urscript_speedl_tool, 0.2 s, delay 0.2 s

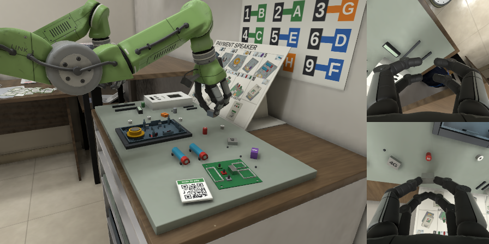R 100 225 702, 27 94 22, -63 0 78, 20, tips 18 -17 146, 18 19 146, -18 5 145, -18 -5 145. L -267 219 907, 6 98 18, -95 0 32, 20, tips 18 18 131, 18 -18 131, -18 -18 130, -18 18 131. Base. Camera 1184, 0 36 93, 100 -1 0

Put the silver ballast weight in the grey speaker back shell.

speedl(in_tool([0.118, 0.181, -0.045, -0.41, 0.00, -1.07]), a=5) # right
rq_move(244) # right
set_thumb([0.000, 0.000, 0.000]) # right
set_index([0.000, 0.000, 0.000]) # right
set_middle([0.000, 0.000, 0.000]) # right
set_ring([0.000, 0.000, 0.000]) # right
speedl(in_tool([0.000, 0.000, 0.000, 0.00, 0.00, 0.00]), a=5) # left
rq_move(215) # left
set_thumb([0.000, 0.000, 0.000]) # left
set_index([0.000, 0.000, 0.000]) # left
set_middle([0.000, 0.000, 0.000]) # left
set_ring([0.000, 0.000, 0.000]) # left
set_base([0.000, 0.000, 0.00])
